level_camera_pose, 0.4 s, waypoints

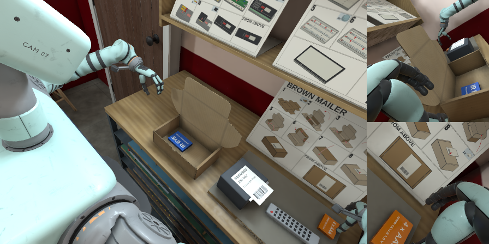R 518 590 199, 0 100 0, 75 0 66, 73, tips 13 -4 105, 18 81 106, 4 82 105. L -86 518 653, 28 88 -39, -87 41 29, 40, tips 13 -13 104, 18 -65 105, 4 -66 106. Base. Camera 1536, 5 72 69, 100 -7 0
R629647300500600500575500566073t500500500i500500500m500500500 L479630413528588461413541529040t500500500i500500500m500500500 B500500500

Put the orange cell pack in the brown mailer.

R628654300500600500575500566076i500502500m500502500 L479630413528588461414541529040t500501501 B500499500
